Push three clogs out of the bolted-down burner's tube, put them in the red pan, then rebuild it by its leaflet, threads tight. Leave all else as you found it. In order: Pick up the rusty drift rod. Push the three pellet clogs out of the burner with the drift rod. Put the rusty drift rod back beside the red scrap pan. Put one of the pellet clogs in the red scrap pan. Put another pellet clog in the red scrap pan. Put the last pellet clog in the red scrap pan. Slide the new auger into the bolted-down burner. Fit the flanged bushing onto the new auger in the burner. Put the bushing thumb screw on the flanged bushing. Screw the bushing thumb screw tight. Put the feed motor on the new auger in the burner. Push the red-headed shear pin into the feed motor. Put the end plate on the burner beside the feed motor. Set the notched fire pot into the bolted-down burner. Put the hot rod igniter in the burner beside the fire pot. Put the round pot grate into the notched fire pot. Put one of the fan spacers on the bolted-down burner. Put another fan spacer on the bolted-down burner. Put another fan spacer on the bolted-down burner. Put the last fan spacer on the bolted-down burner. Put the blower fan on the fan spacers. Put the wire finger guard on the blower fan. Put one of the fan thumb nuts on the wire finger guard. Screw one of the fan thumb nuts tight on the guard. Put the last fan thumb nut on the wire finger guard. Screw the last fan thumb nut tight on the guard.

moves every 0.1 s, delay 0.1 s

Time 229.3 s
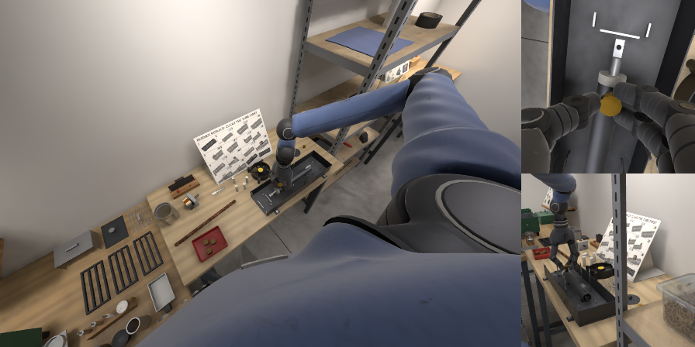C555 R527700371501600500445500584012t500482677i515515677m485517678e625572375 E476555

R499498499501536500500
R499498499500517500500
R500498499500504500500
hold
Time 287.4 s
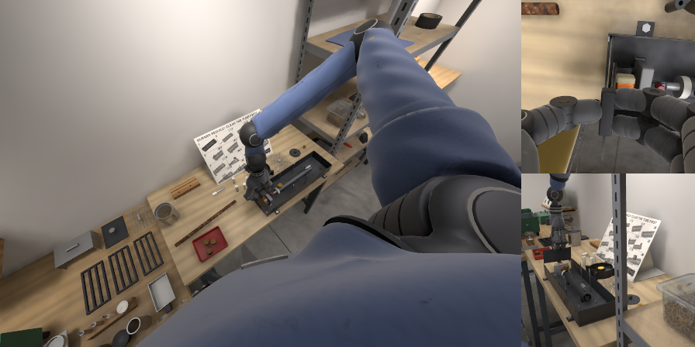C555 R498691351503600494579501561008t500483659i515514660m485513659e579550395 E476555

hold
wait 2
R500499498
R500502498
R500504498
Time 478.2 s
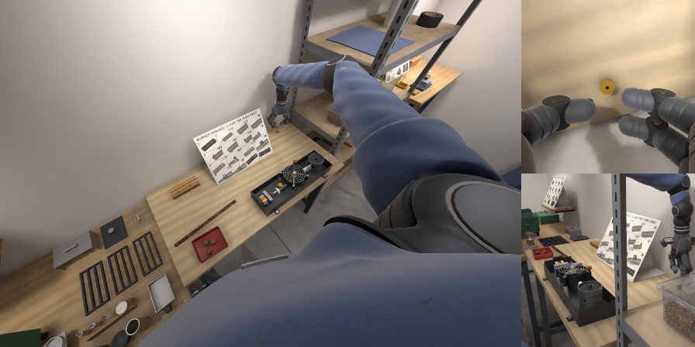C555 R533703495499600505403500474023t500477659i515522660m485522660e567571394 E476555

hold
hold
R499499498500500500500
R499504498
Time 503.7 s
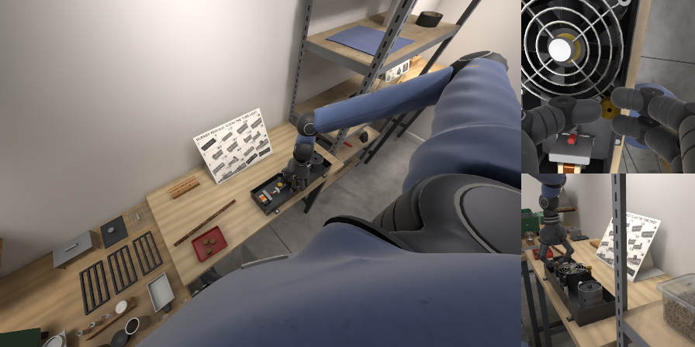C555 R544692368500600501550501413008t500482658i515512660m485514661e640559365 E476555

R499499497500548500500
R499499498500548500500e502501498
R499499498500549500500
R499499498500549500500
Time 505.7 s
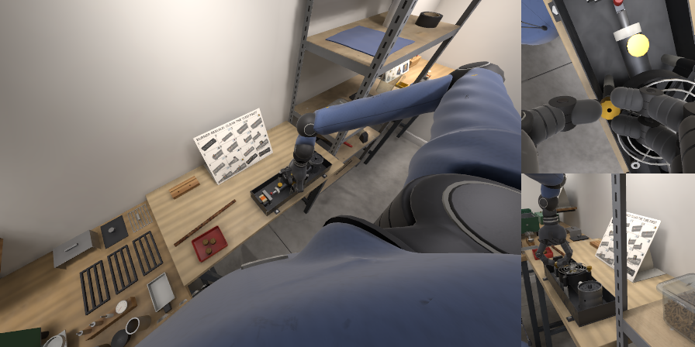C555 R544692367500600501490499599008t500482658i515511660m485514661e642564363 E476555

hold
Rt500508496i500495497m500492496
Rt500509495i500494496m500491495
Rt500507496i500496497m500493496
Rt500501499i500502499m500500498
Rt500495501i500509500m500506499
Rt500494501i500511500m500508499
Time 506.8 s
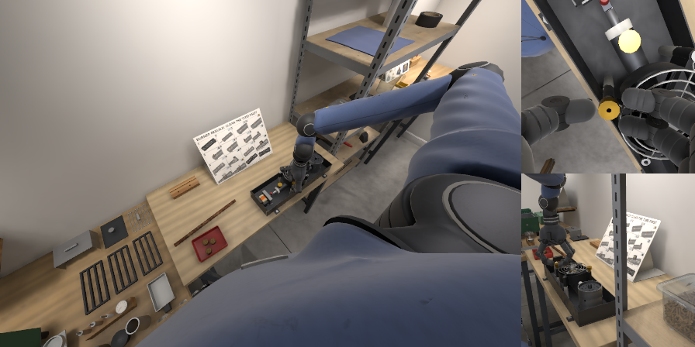C555 R544693367500600501493499600025t500475659i515523660m485523660e642564363 E476555

R499499498500488500500t500501500
R499498499500468500500
R500498499500455500500e502497498
R500499499500452500500
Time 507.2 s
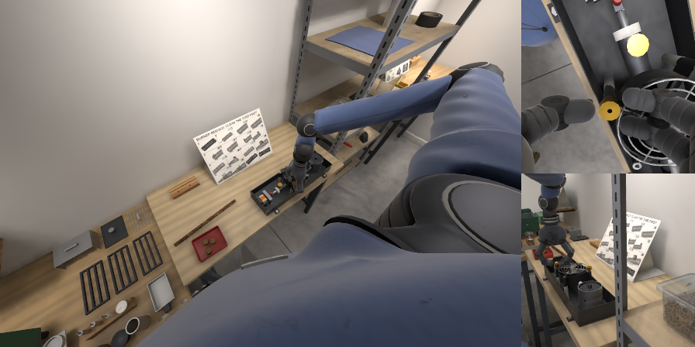C555 R544693367500600501463499593024t500476659i515523660m485523660e642563363 E476555

R499499499500451500500
R500499498500451500500e502498498
R500498498501451500500
R500498499501451500500
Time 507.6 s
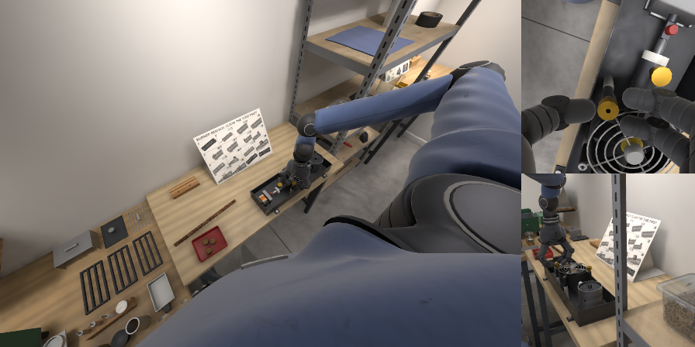C555 R544693367499600500411499545024t500476659i515523660m485523660e642563363 E476555

R500499499500452499500e501498500
R499499499500452499500
R498498500500451500500e500496500
R499498499500451500500
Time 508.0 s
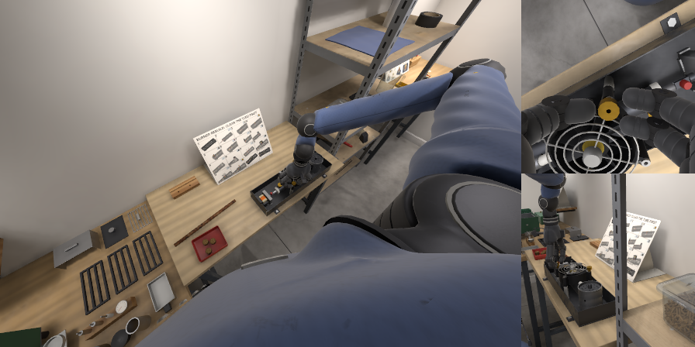C555 R544693368500600501403500474024t500476659i515523660m485523660e641562364 E476555

R500499499501451500500
R499499499501452500500e502497499
R499498499500452499500
R499498499500451499500
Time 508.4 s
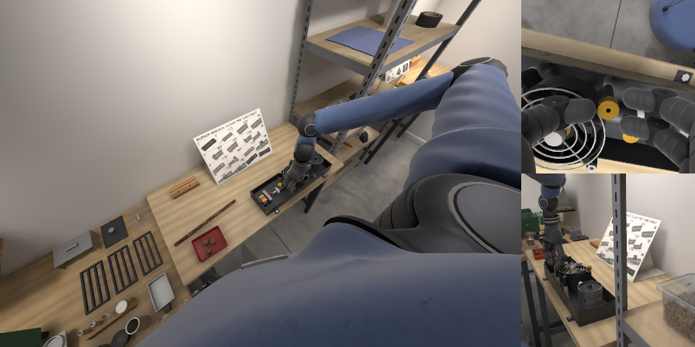C555 R544693368499600501445500417024t500476659i515523660m485523660e641560365 E476555

R499499498500451500500
R499499498500451500500e502497499
R499499498501451500500
R499498499501452500500
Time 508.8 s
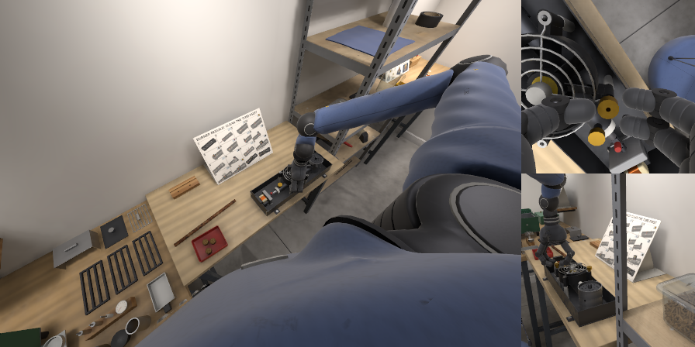C555 R544693368500600501515501401024t500476659i515523660m485523660e640560365 E476555

R499498498500452499500e499497501
R499498498500452499500
R499499499500451500500
R500499498500451500500e503497498
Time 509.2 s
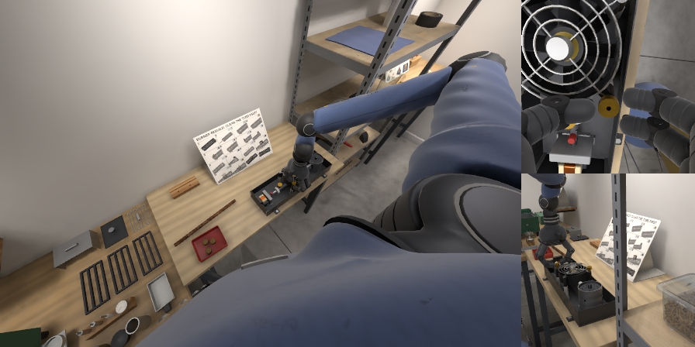C555 R543692368500600501577500436024t500476659i515523660m485523660e640559366 E476555

R499498498500451500500
R499498498500451500500
R499499499500452500500e502497499
R499499499501452500500
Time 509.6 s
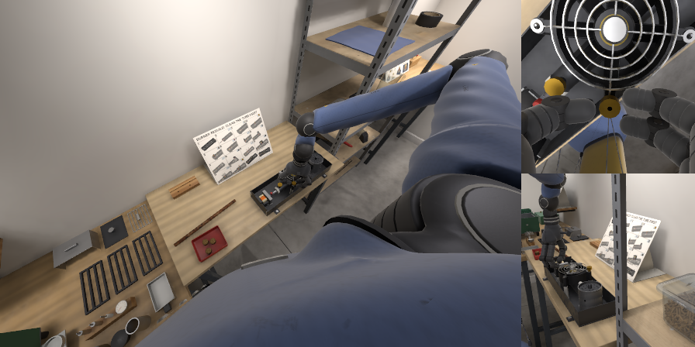C555 R543692367500600500600500495024t500476659i515523660m485523660e639558366 E476555

R499498499501452500500
R501499497500451499500e503498499
R500499498500451499500
R500499498500451500500
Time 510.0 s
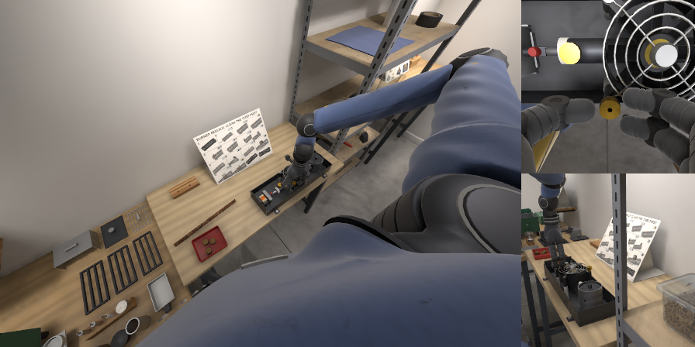C555 R543693367500600501572499569024t500476659i515523660m485523660e638557367 E476555

R500498499500461500500e503496498
R500498499500480500500
hold
hold
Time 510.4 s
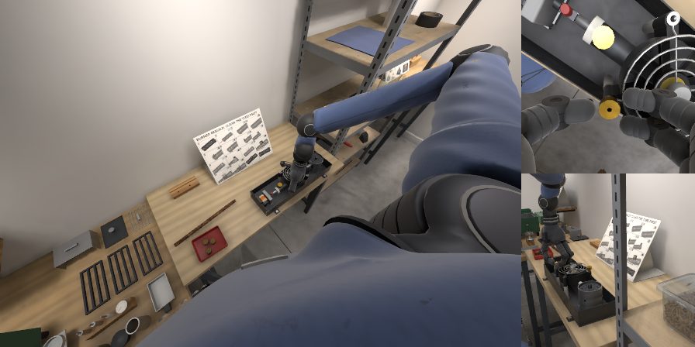C555 R544693367500600501535499594024t500476659i515523660m485523660e638556367 E476555

hold
Rt500505500i500495500m500495500
hold
Ri500495500
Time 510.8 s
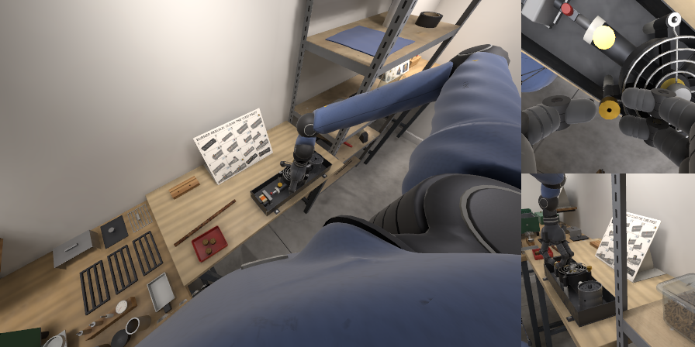C555 R544693367500600501535499594018t500479659i515520660m485520660e639556367 E476555

Rt500503500i500495500m500495500
Rt500498500i500495500m500495500
Ri500495500
Ri500495499m500495500
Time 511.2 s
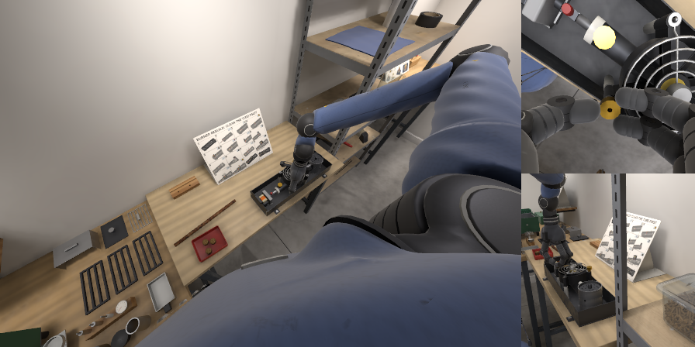C555 R544693367500600501535499594013t500479659i515515660m485515660e639556367 E476555

Ri500494500m500501500
Rt500502499i500499499m500499499
Rt500506498i500497498m500497498
Rt500509496i500495496m500494497
Rt500506497i500495497
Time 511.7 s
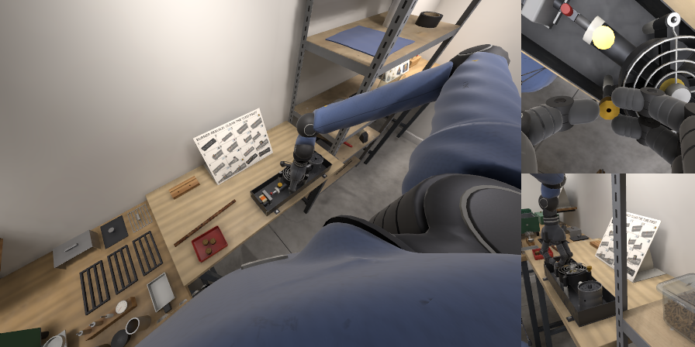C555 R544693367500600501535499594010t500481658i515513660m485515660e639556367 E476555

R499499498500509500500
R499498498500528500500t500504498
R499498498500543500500t500505498
R499498498500548500500t500506497i500494496m500493497e503503497
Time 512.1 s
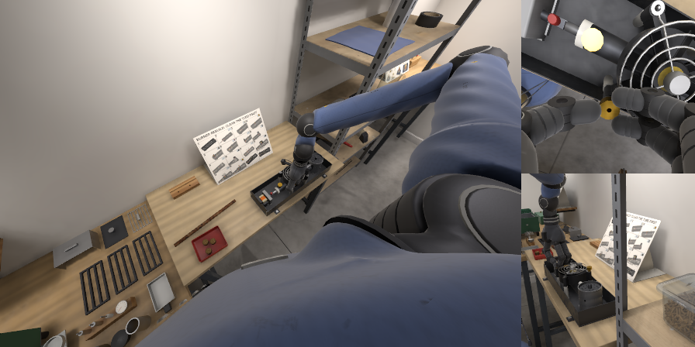C555 R543693367500600501566500575009t500482658i515513660m485515660e639557366 E476555

R499498498500549500500t500507496i500493496m500492496
R499499498500550500500
R499499498500550500500e504503497
R499498498500549500500
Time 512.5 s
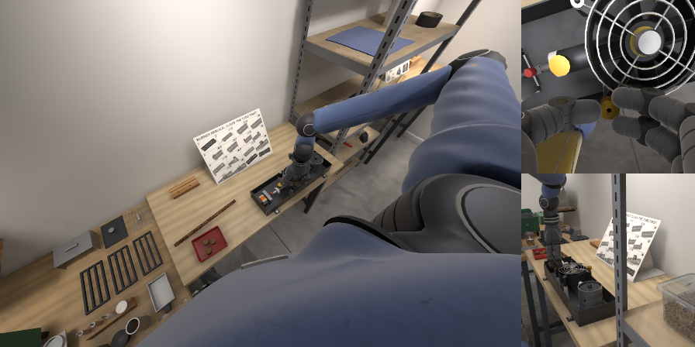C555 R544693368500600500598500521009t500482658i515513660m485514660e639558366 E476555

R499498498501549500500e505502497
R499499498501549500500t500506497
R499499498500549501500e503501496
R499498498500549501500
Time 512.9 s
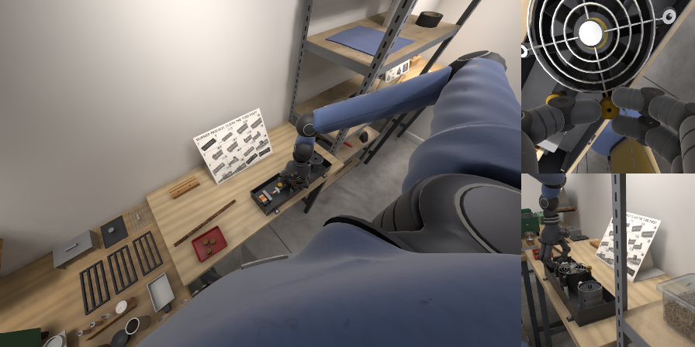C555 R544693368500600501582500443009t500482658i515513660m485514660e640558366 E476555

R499499498500549500500
R499499498500549500500
R499498498500550500500e503502497
R499499498501549500500
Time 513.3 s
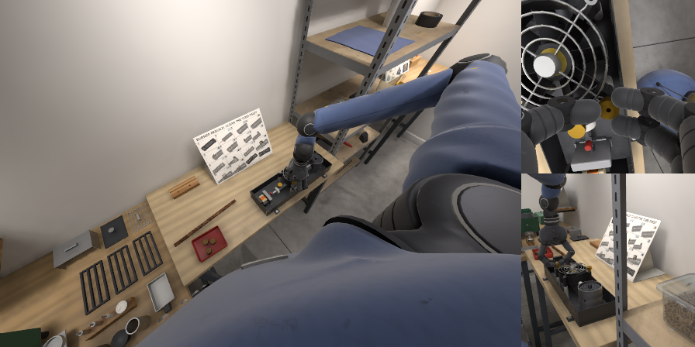C555 R544693368500600500524500403009t500481658i515512660m485514660e640560365 E476555

R499499498501549500500
R499498498500549500500e502503497
R499499499500549500500
R499499499500549500500e503500498
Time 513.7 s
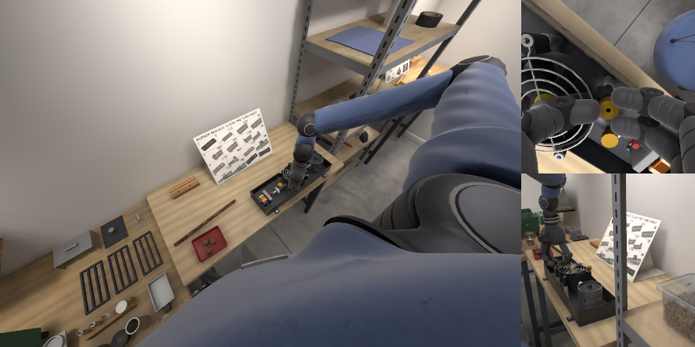C555 R544693368500600500461500408009t500481658i515512660m485514660e641561365 E476555

R499498498500549500500
R499499498500549500500
R499499498501549500500e505502497
R499499498501549500500
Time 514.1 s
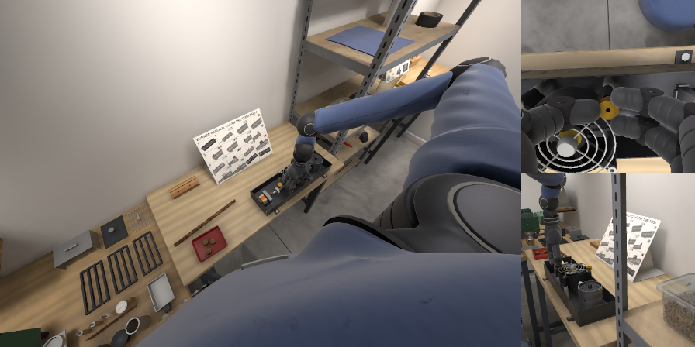C555 R544693368500600501406500466009t500481658i515512660m485514660e641561364 E476555

R499499498500549500500
R499499498500549500500e505502497
R499499498500549500500
R499499498500548500500
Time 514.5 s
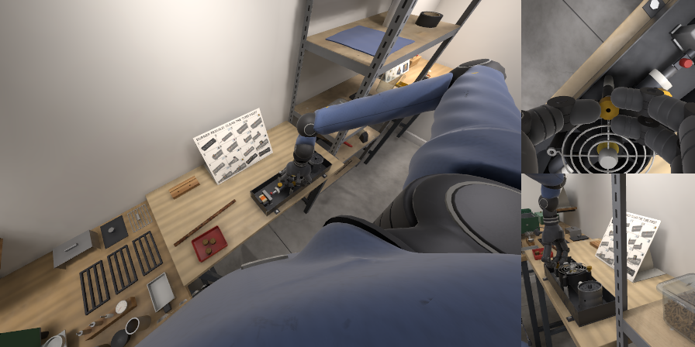C555 R544693368500600501404500529009t500481658i515512660m485514660e642562364 E476555

R499499498500548500500e502501498
R499499498500549500500
R499499498500549500500
R499499497500549500500e504502497
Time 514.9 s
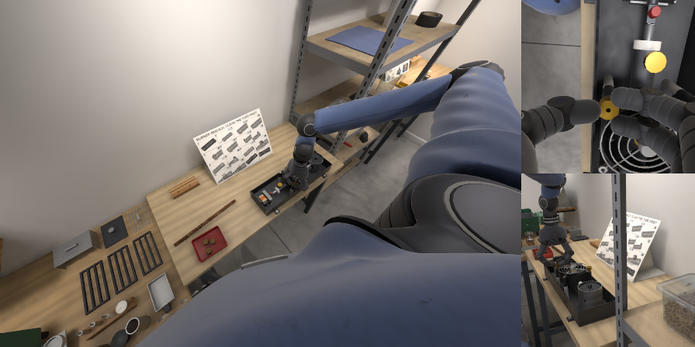C555 R544693368500600501455499589009t500481658i515512660m485514660e642564363 E476555

R499499497500543500500
R499499498500525500500
hold
hold
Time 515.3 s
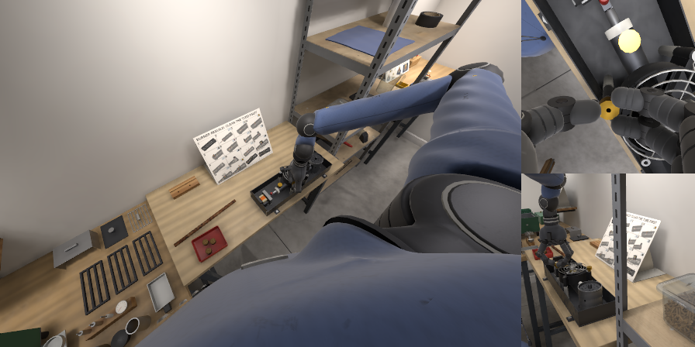C555 R544693367500600501494499600009t500482658i515512660m485514660e642564363 E476555

Rt500506497i500494497
Rt500503499i500497499m500497499
Rt500499500i500501500m500501500
Rt500498500i500502500m500502500
Rt500497500i500503500m500503500
Rt500496500i500504500m500504500
Rt500494500i500509500m500507500
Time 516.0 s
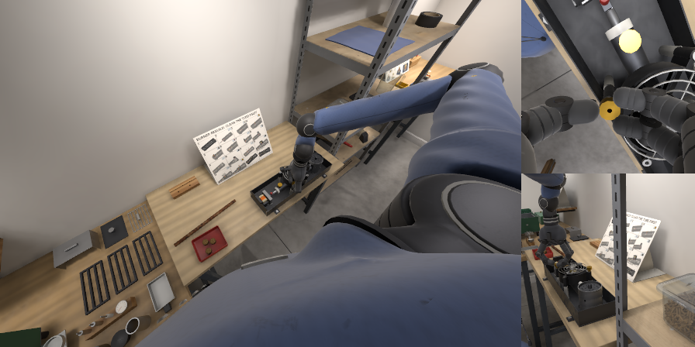C555 R544693367500600501494499600015t500479658i515515660m485517660e642564363 E476555

Rt500497500
hold
Rt500501501i500502500
hold
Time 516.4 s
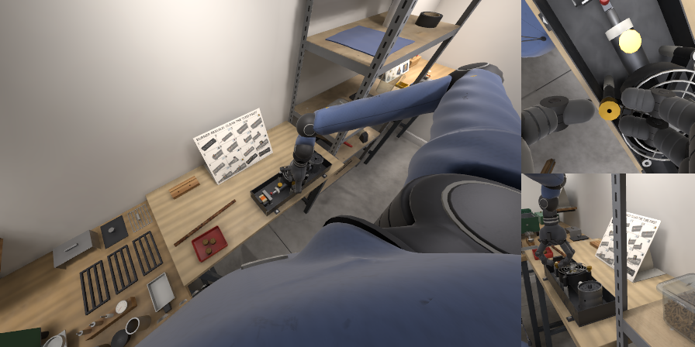C555 R544693367500600501494499600025t500475658i515523660m485523660e642564363 E476555

R499498498500486500500
R500498498500466500500e504496498
R500498498500454500500
R499498499501451500500
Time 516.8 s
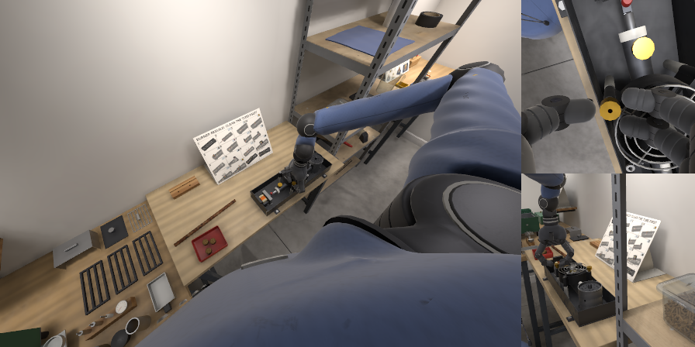C555 R544693367500600501454499589024t500476659i515523660m485523660e642563363 E476555

R500499498501451500500e502497498
R500499499500451499500
R500499499500452499500
R499499499500452500500
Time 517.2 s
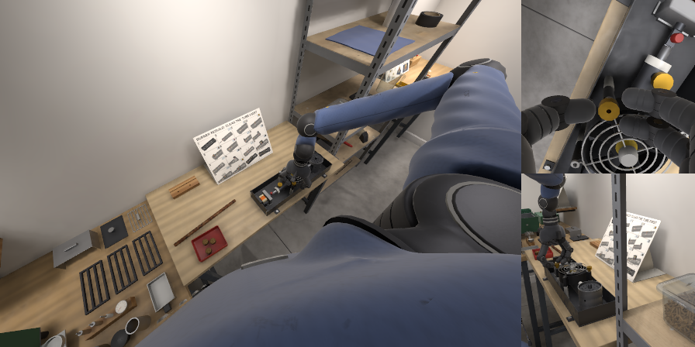C555 R544692367500600501407500536024t500476659i515523660m485523660e642562364 E476555

R500498499500451500500e501497498
R500498500500451500500
R499498500501451500500
R499499498501451499500e501499500
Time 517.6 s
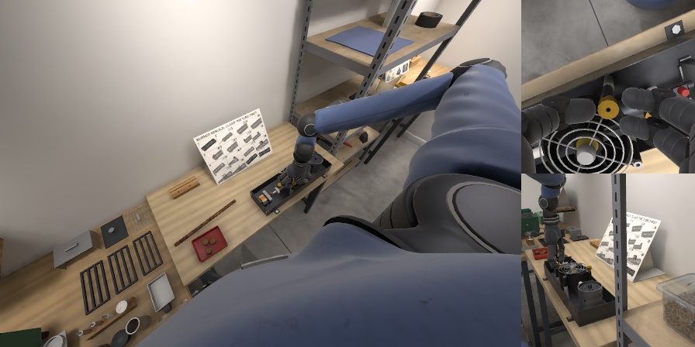C555 R544693368499600501407500464024t500476659i515523660m485523660e642562364 E476555

R499499498500452499500
R499499499500452500500e501496499
R499498499500451500500
R499498499500451500500
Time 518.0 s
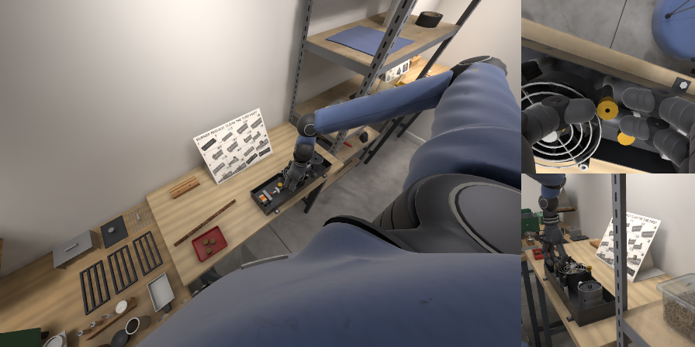C555 R544693368500600501454500411024t500476659i515523660m485523660e641560364 E476555

R499499499500451499500
R499499499501451500500e500498499
R498499498501452500500
R499498498500452500500
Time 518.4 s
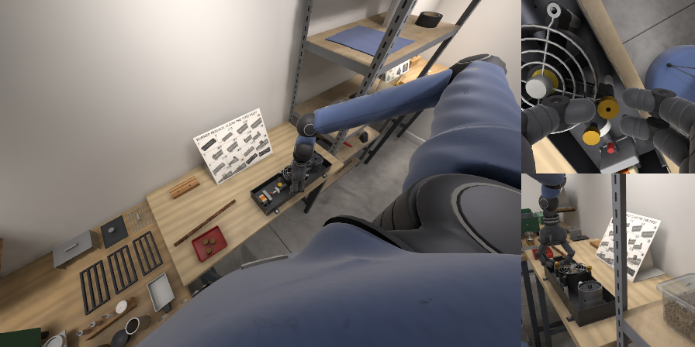C555 R543693368500600501525501403024t500476659i515523660m485523660e640560365 E476555

R499498498500451499500e501498500
R499498499500451500500
R499499499500451500500e502497499
R500499498501452500500
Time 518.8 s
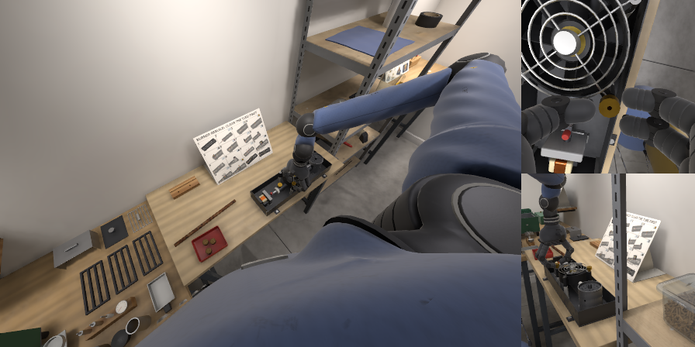C555 R543693368500600500583500445024t500476659i515523660m485523660e640559366 E476555

R499498498501452500500e501496499
R499498498500451500500
R499499498500451499500
R500499498500452499500e501498500
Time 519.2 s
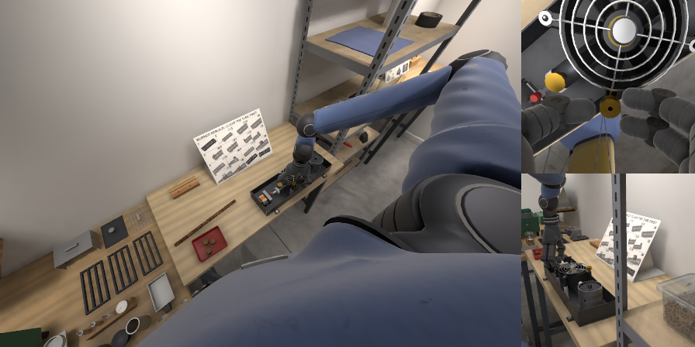C555 R543693367500600501599500514024t500476659i515523660m485523660e639558366 E476555

R500498498500452500500
R499498499500451500500
R500499498500451500500e502496499
R500499498500451500500
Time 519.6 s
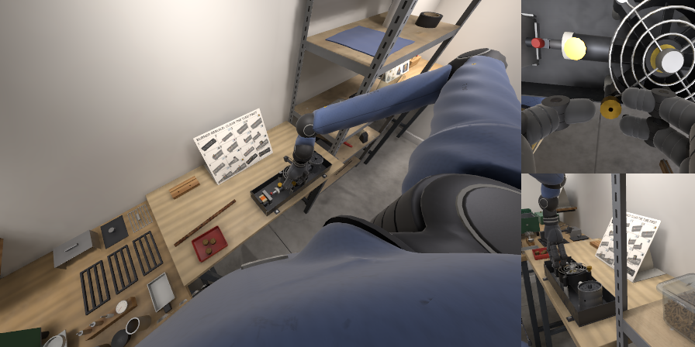C555 R543693367500600501565500576024t500476659i515523660m485523660e639557367 E476555

R500498498500462500500
R499498499500482500500
hold
hold
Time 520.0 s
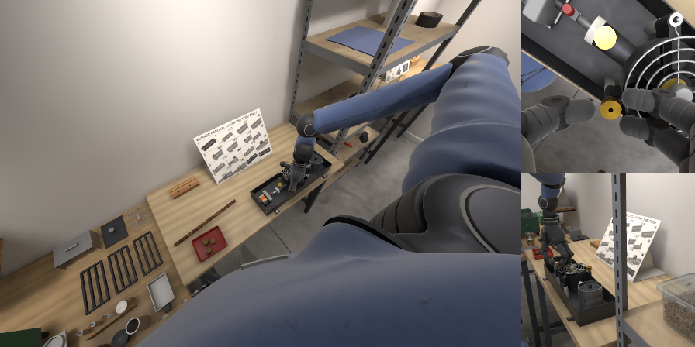C555 R543693367500600500535500594024t500476659i515523660m485523660e639556367 E476555

hold
Rt500506500i500495500m500495500
R500499498
Ri500495500
Rt500503500i500495500m500495500
